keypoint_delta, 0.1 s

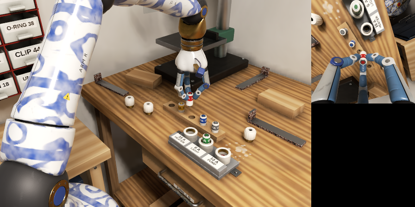R 88 436 749, 0 100 1, -93 -1 36, 16, tips 0 -16 146, 14 8 146, -14 8 147. Base. Camera 1445, -2 53 85, 100 4 0

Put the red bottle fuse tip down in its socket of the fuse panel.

R522499451487500503514500492t500509496i490494494m512492493 B500500500
